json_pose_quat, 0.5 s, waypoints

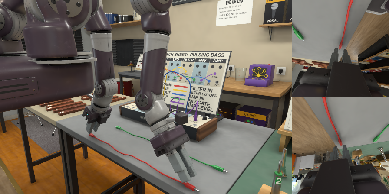R 270 -365 39, -3 -61 -79, 100 -4 -1, 17. L 274 91 39, 0 54 -84, -100 0 1, 17. Base. Camera -130 -599 363, 71 67 -25, 68 -73 -2
{"right": {"position": [0.270, -0.365, 0.039], "rotation": [0.221, 0.680, 0.658, -0.236], "gripper": 0.017}, "left": {"position": [0.274, 0.091, 0.039], "rotation": [0.195, -0.677, 0.681, 0.199], "gripper": 0.017}, "base": [0.000, 0.000, 0.000]}

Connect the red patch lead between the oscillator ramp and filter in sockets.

{"right": {"position": [0.274, -0.365, 0.017], "rotation": [0.224, 0.670, 0.669, -0.232]}, "left": {"position": [0.276, 0.091, 0.017], "rotation": [0.195, -0.677, 0.682, 0.198]}}
